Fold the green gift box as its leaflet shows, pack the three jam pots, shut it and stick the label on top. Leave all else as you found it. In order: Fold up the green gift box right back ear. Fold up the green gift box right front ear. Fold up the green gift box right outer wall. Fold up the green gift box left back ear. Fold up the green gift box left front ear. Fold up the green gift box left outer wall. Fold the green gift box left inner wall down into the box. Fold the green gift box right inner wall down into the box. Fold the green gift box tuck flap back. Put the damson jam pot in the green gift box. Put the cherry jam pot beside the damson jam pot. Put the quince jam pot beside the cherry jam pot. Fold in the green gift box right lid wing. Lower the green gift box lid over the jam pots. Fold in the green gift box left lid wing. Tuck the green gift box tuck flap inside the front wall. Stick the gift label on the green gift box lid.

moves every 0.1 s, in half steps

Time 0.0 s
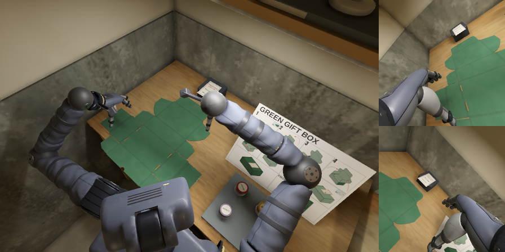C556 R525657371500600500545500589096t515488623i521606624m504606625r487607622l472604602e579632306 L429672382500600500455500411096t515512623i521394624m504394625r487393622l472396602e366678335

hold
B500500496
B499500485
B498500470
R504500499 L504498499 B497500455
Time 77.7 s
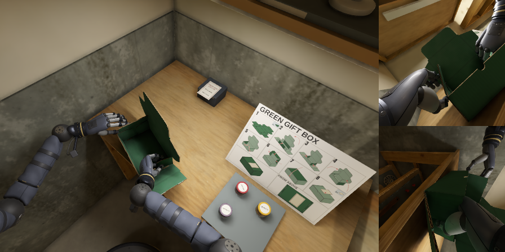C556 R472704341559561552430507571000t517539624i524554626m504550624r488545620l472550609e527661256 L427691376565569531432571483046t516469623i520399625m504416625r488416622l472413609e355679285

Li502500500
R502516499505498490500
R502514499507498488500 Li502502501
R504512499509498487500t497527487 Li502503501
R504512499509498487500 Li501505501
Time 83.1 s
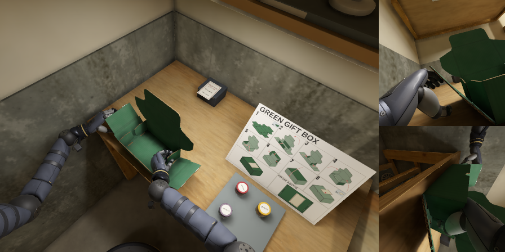C556 R482705346554559560422508562000t513539624i520553626m505551624r488547621l472550609e535655254 L422697387581553526465579449060t515490624i521413625m504417625r487416622l473415609e367681289

R513518502501500498500i498481491 L524482476502498501500i500501500r500501500
L525486478506500505500t500494500i500502500m500502500
R513518502501502496500 L527488479514502512500t501489500i500504500m500503500
L530490481525506522500t500501500i500503500m500500501
L528492483527508521500i500502500m500499500
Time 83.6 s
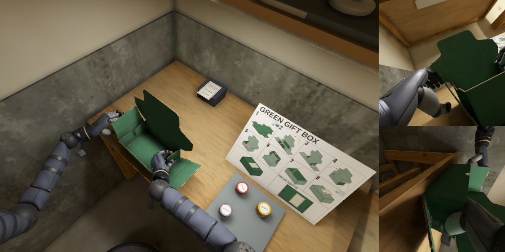C556 R482705346554560559422508562000t514539624i522553626m505551624r488547621l472550609e535655254 L429693381575557533456581461052t515485624i521418625m504419626r487417622l473415609e366683282

L524496484522506518500
R512518505501500498500 L523498487519506515500t500502500i501501500
L522498489516506512500
L520500490516508512500
L522502489517510516500
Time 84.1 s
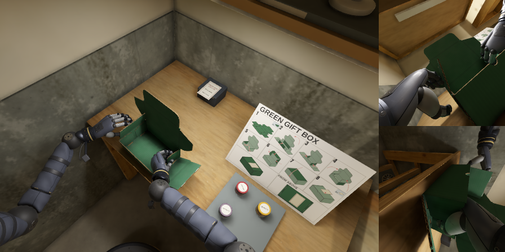C556 R482705346554560560422508562000t514539624i522553626m505551624r488547621l472550609e535655254 L434692377569561539443579478056t515489624i520418625m504418625r487417622l473415609e366684281

L524502489518514518500
L524504489518518519500
L520506492513516515500
Li502498500
Li502499501
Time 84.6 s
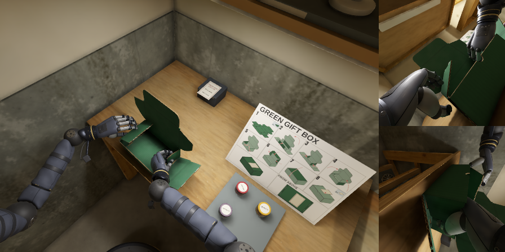C556 R482705346553560560422508562000t514539624i522553626m505551624r488547621l472550609e535655254 L437692375566563539433574493056t515489624i521418625m504418625r487417622l473415609e365683284

Ri497480491m500497499r501495498 Li502499501
hold
hold
L513504500504508513500e484490517
L524504497512520532500t500499500m500501500r500501500
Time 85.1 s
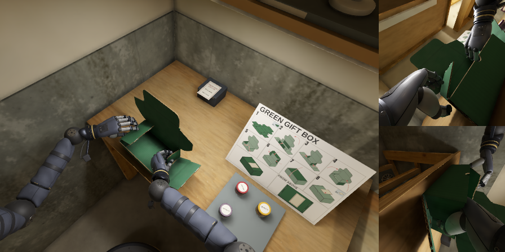C556 R482705346553560560422508562000t514539624i522553626m505551624r488547621l472550609e535655254 L438692375564567539428569499056t515489624i521417626m504418625r487417622l473415609e363682285

L527510498518530547500t500497500i500501499r500502500l500501500
L525518501522540552500t500492500i500504499m500502500r500504500l500504500
L520522504524544551500t501483498i499508499m500504499r500505500l500505500
L517524509527546546500t501490499i500504500m500502500
L516526510528542537500t501495500i500504500m500502500r500504500l500504500
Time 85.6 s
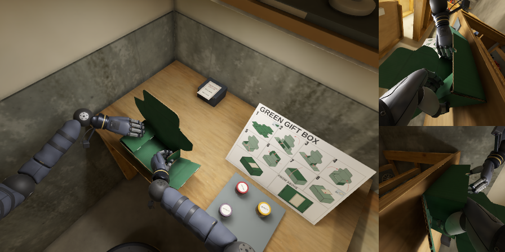C556 R482705346553560560422508562000t514539624i522553626m505551624r488547621l472550609e535655254 L443697375544582537414527542044t515481624i520421625m504421625r488422622l473421609e362671303

L511526509529536527500t501496500i501504500m500503500r500504500l500504500
L507522508529524520500i501504500r500504500l500504500
L504518507527510519500t500496500i501504500m500503500r500503500l500503500
L504514505524502516500t500496500m500502500r500503500l500503500
L502514506521502513500t500496499i500503500m500502500r500503500
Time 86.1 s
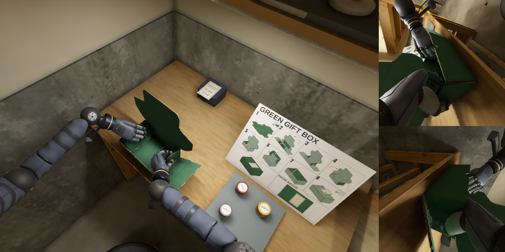C556 R482705346553560560422508562000t514539624i522553626m505551624r488547621l472550609e535655254 L443701377535579551419499558036t515477624i521426625m504425625r488428622l473426609e363668307

L502512506517502509500t500496499i500503500m500503500r500503500l500503500
L502510508514502506500t500496500i500504500
L500508508511502503500t500496500i500504500m500502500r500502500l500502500
L499506511504504499500t500495500i500504500m500502500r500502500l500502500
L498506513498508494500t500494499i500505499m500503500r500503500l500503500
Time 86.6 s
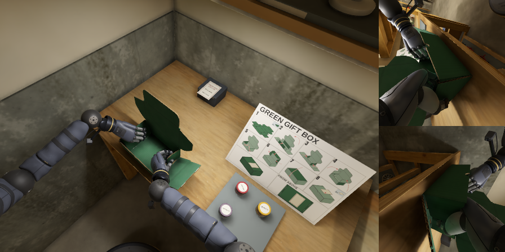C556 R482705346553560560422508562000t514539624i522553626m505551624r488547621l472550609e535655254 L443702378535575557421491560028t515472624i521429625m504429625r488432622l473430610e361668306

L498504515495510489500t501492498i500505499m500504500
Rt501526488i497479490r501494497 L498504513493510490500t501492498i500506499m500504500r500503500l500503500
L497502511493508492500t501493498i500507499m500503499
L498502509496506493500t500493498i500508498m500503499r500502500
Lt500493498i499509498m500503499r500502500l500502500
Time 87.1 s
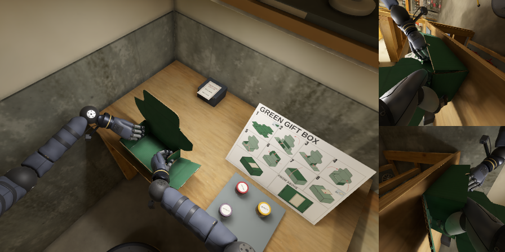C556 R482705346553560560422508562000t514539624i522552626m505551624r488547621l472550609e535655254 L442702380545574550425500567017t516465622i521432625m504434624r488435622l472433610e364667308

Lt500493498i499510498m500503499
L503500503t501491498m500503499
Rm499498499 Lt501492498m500503500r500501500
Lt501489497i500510498
Lm500503499
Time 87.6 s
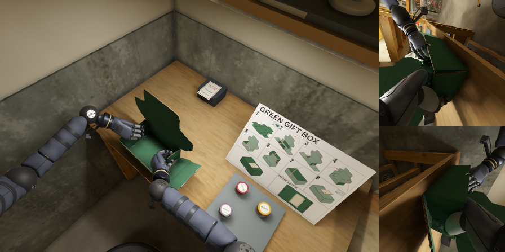C556 R482705346553560560422508562000t514539624i522552626m504551624r488546621l472550609e535655254 L442702380545574551425500567015t516464622i521434625m504435625r488437622l472435610e364667308

Lt501487496i500512497m500505499r500502500l500502500
Ll500503500
Lr500502500
Lt501486495m500505498r500502500l500502500
L501502504495500497500
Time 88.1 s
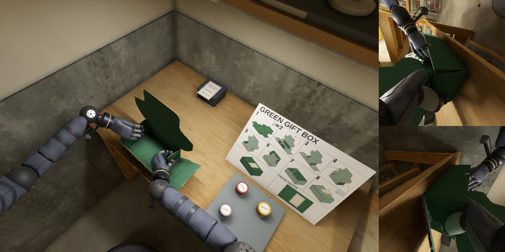C556 R482705346554560560422508562000t514539624i522552626m504551624r488547621l472550609e535655254 L442702380545574550425500567013t516464623i522435625m504437624r488439622l472438610e364667308

L499500504491500490500i499511497r500504499
L498500507487500485500
L496500507485500484500t501484494i499511496m501506498r500505498
L498498507485500484500t502482493i499512496r501506498
Rt500527487i497479489m501499500r501494497 L497498509485498484500t503480492i499512496m500507498r501507497l500502499
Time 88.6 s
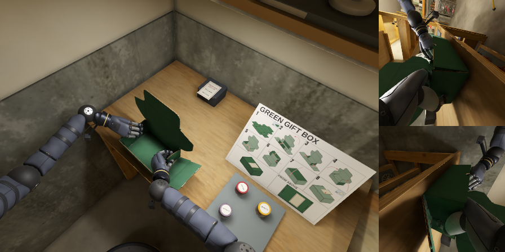C556 R482705346553560560422508562000t514539624i522552626m504551624r488546621l472550609e535655254 L442702380555573541427519566008t515462622i521440624m504438624r487438622l472436610e366667309

L497498509487498485500l501504499
L498496509490498488500t503479492m500506498
Rr502493496 L500496506494498494500i500506498
Ll499507498
hold
Rr501495497
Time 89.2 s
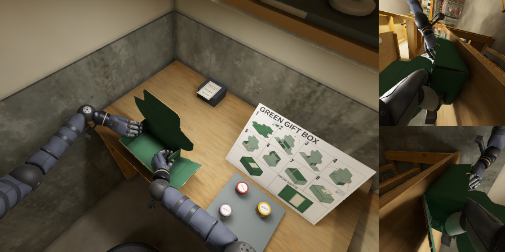C556 R482705347553560559422508562000t513539624i521552625m505551624r488547620l472550609e535655254 L441701380559572537428526565005t514461622i521443624m504440624r488437622l472433610e368667310

hold
Ll500507499
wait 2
L503506503509498508500t504482493i499504499l499506499
L506516500518498518500t503487495i499502499m500504498
L508524498522500523500t502490497i500501500m500503499r500506497l499506499
L509532495520500523500t502492498i500501500m500502499r500505498
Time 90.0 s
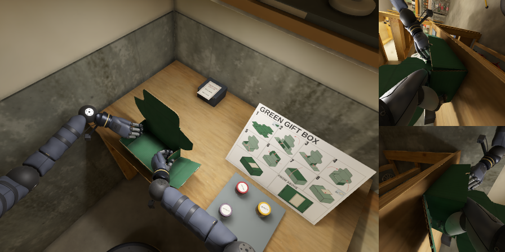C556 R482705347554560559422508562000t513539624i521552625m505551624r488547621l472550609e535655254 L441703381549573547426506567005t514461622i521441624m504440624r487440621l471438609e365667309

L509538495512500517500t502494498i500501500r501503499l501502500
L508536498504500507500t504494498r501501500
L504538499i500500499
L504546499t503493498i500502499m500500501r500499500
L504550499t502492498m500501501
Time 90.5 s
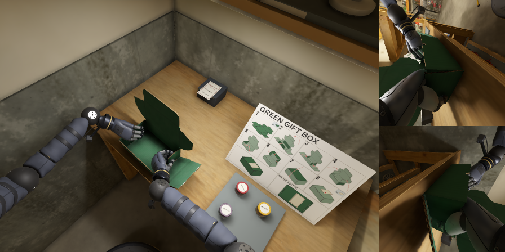C556 R482705346554560559423508563000t513538624i521552625m505551624r488547621l472550609e535655254 L442706380545574550425500566006t513463623i521442624m504441624r488441621l473439609e365667308

L504550499
L504550499t503492498
hold
Lr500499501
L504544501t503492498
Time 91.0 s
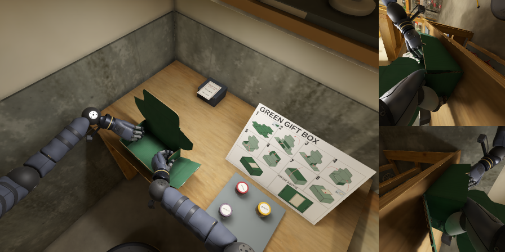C556 R482705346554560559423508563000t513538624i521552625m505551624r488547621l472550609e535655254 L442706380543576549425500566006t512463623i521442624m504442625r488440621l473439609e366667309

L504534501509504502500
L504524499512504505500r500501500
L506520498i500502500
Lt503492498
Lr500501500
